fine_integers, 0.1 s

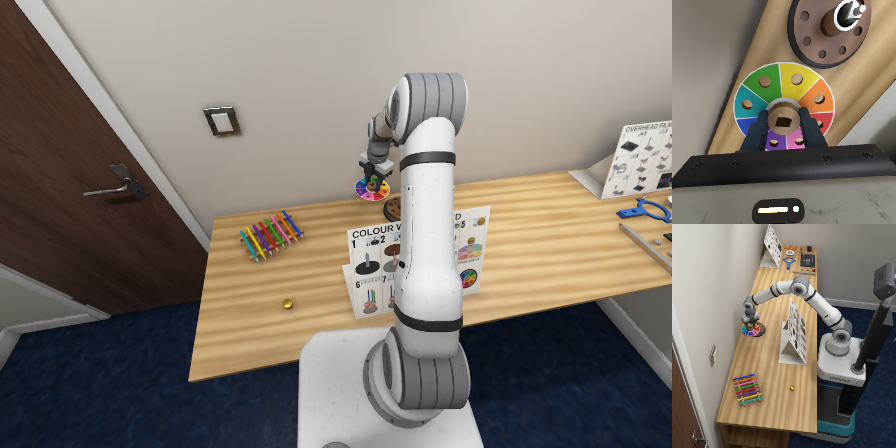R 666 -37 160, 0 0 -100, -76 -65 0, 37. Base. Camera -1 145 784, 62 -4 -78, -7 -100 0
66555,-3720,15999,28532,-13116,32,3714,0,0,0

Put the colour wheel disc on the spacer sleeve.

66682,-4199,16343,29058,-11911,46,2799,8,0,0
